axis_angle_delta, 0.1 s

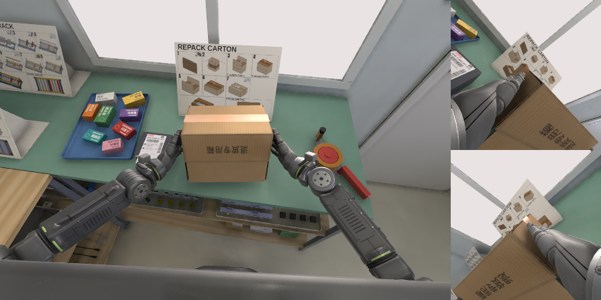R 490 -83 1022, 17 98 -8, 94 -18 -29, 28, tips 47 87 63, 22 122 79, 3 132 82, -15 124 80, -34 104 71. L 481 114 1021, 28 -96 -6, -91 -29 29, 27, tips 46 -87 63, 23 -122 80, 3 -131 82, -15 -123 80, -33 -103 71. Base. Head 3 57. Camera 121 4 1576, 54 2 -84, 4 -100 0

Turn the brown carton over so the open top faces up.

right position: 0.9 -0.4 2.6; rotation: 0.04 0.99 0.10 17.5; gripper: 1.2; thumb: 0.0 0.0 0.0; index: 0.1 -0.3 0.3; middle: 0.2 -0.5 0.6; ring: 0.0 -0.2 0.2; little: 0.0 0.0 0.0
left position: 1.0 -0.3 2.6; rotation: -0.11 0.98 -0.18 17.9; gripper: 2.3; thumb: 0.0 0.0 0.0; index: 0.0 0.3 0.3; middle: 0.1 0.6 0.7; ring: 0.0 0.3 0.3; little: 0.0 0.1 0.0
base: 0.0 0.0 0.0
head: -0.1 0.0
